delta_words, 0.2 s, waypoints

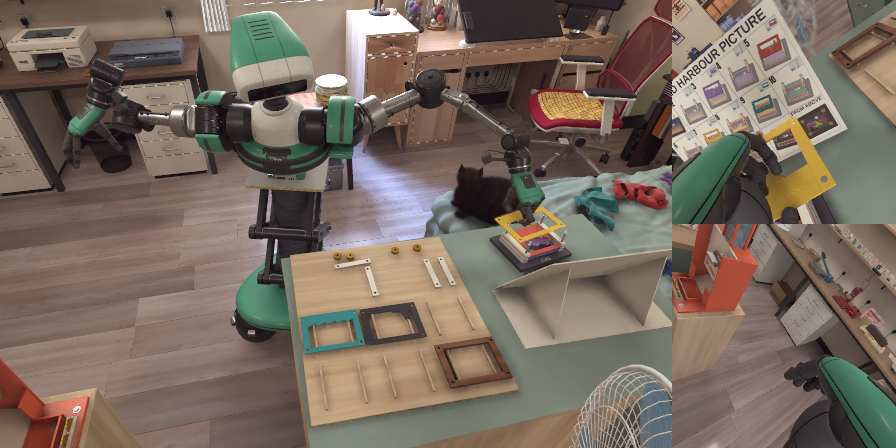R -655 616 986, 0 100 0, -72 0 -70, 96, tips 15 -12 123, 21 106 124, 4 106 125, -13 107 122, -28 104 102. L 514 782 911, -1 100 -1, -34 1 94, 23, tips 17 -21 107, 17 -72 108, 7 -45 63, -10 -42 56, -22 -42 51. Base. Camera 925, 0 66 75, 100 0 0

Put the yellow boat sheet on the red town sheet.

R right 0 tipaway 0t500500500 L right 45 down 1 away 34 ccw 1 tipright 1 close 15t499496499i500505498m500500500r500500500l501500500 B500500500
